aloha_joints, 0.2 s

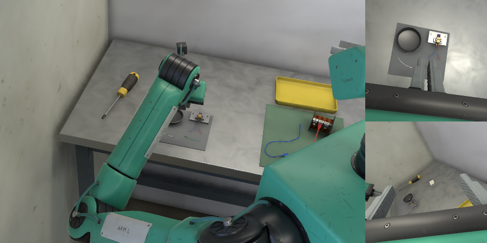R joints 73 114 -82 134 32 9 -104, 466 -424 253, 88 46 -10, 40 -85 -34, 110. L joints 53 15 -44 110 -131 99 20, 586 -15 130, 36 -41 -84, -71 -70 4, 6. Torso joints 587. Camera -201 601 961, 59 -46 -67, -55 -83 9
[0.931, 0.254, -0.767, 1.924, -2.290, 1.723, 0.351, 0.05, 1.277, 1.995, -1.439, 2.335, 0.566, 0.153, -1.819, 1.00, 0.587]

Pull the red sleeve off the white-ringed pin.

[0.986, 0.187, -0.893, 1.804, -2.292, 1.740, 0.396, 0.07, 1.278, 1.995, -1.441, 2.335, 0.566, 0.153, -1.821, 1.00, 0.588]
